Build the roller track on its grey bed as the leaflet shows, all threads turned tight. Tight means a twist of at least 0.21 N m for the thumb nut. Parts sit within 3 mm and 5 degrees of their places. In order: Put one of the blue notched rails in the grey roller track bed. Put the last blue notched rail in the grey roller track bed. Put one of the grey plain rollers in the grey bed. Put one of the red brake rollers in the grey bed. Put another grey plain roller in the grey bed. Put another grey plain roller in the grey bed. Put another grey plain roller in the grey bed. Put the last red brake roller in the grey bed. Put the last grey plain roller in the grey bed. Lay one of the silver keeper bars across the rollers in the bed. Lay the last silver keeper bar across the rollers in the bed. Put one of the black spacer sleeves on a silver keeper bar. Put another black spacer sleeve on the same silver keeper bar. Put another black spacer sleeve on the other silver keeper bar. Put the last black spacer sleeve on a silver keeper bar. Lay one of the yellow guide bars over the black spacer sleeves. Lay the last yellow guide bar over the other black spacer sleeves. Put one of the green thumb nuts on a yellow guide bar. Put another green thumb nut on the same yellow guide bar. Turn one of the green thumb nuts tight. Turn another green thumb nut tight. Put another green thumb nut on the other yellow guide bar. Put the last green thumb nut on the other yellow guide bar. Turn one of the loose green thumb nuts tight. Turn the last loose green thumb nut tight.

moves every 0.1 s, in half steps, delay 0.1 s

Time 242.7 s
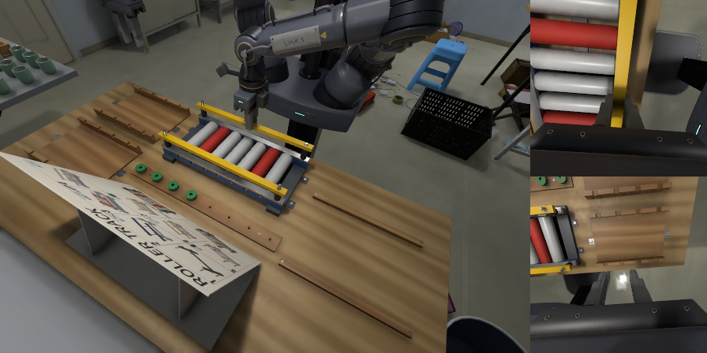C551 R415582433500600500413500548034e471500484 L499622398500600500548500588017e566532371

hold
hold
L500496500501500503500
L500498500
L502504501
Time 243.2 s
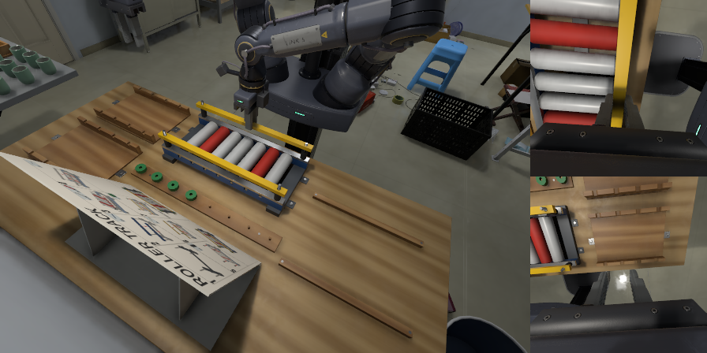C551 R415582433500600500413500548034e471500484 L499621398499600500548500588017e566532371

L502510501
L502508501
hold
L504500502499500497500
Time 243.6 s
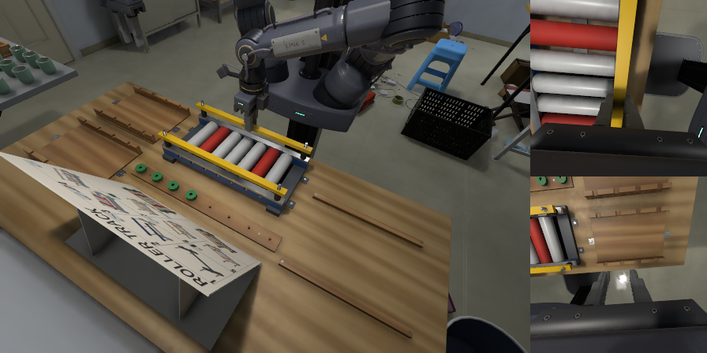C551 R415582433500600500413500548034e471500484 L499623398499600501548500588017e566533371

hold
L504500502499500497515
hold
hold
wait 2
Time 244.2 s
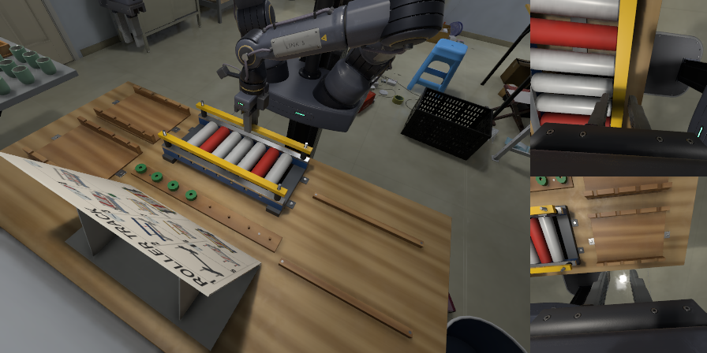C551 R415582433500600500413500548034e471500484 L499623398499600500548500588032e566533371

hold
R509514473500482500508 L496476494500500500510
R515532441500464500500 L490456483
R518544421500452500500 L472458454
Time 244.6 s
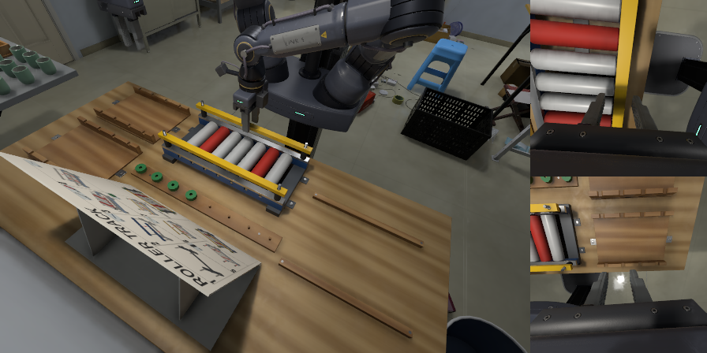C551 R416584429501600500409501541034e471501482 L498620398500600500548500588042e566532371

R520550411500446500500 L454470429
R521554407499444502500 L442482415e473534487
R524556406499442502500 L438488409e464540487
R524554406498442499500 L438494409e456542491
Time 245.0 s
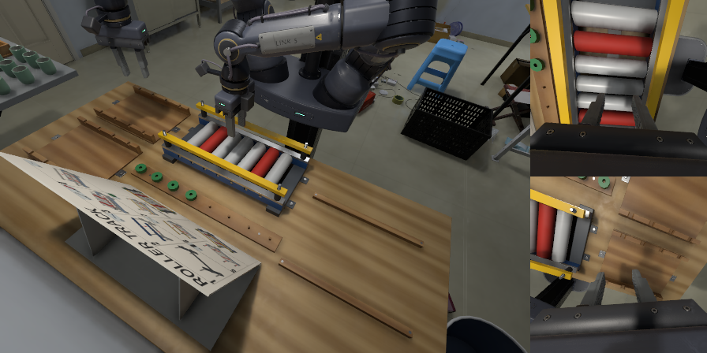C551 R420595410500600501400500501042e467505467 L487614382500600501548499588042e563535370

R523552408498442499500 L437498411e448542496
R523554412497444501500 L437506411e442550500
R525556409499444502500 L435514411
R524556410500444500500 L440528415
